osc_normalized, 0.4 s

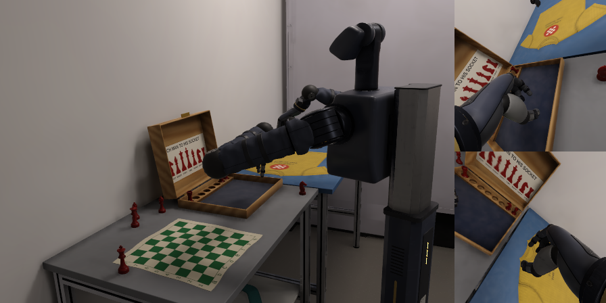R 542 -223 223, -1 0 -100, 94 34 0, 22, tips 15 21 124, 15 73 125, 6 43 74, -10 40 66, -21 39 59. L 480 32 125, 4 -3 -100, -85 53 -5, 21, tips 15 -22 125, 15 -72 125, 7 -43 74, -10 -40 66, -21 -39 60. Base. Camera -555 1191 608, 71 -67 -24, -69 -72 -4

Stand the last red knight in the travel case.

[0.000, 0.000, 0.000, 0.000, 0.000, 0.000, 0.55, 0.000, 0.000, 0.000, 0.000, 0.000, 0.000, 0.000, 0.000, 0.000, 0.000, 0.000, 0.000, 0.000, 0.000, 0.000, -0.278, -0.501, -0.024, -0.003, -0.004, -0.426, 0.57, 0.000, 0.000, 0.000, 0.000, 0.000, 0.000, 0.000, 0.000, 0.000, 0.000, 0.000, 0.000, 0.000, 0.000, 0.000, 0.000, 0.000, 0.000]
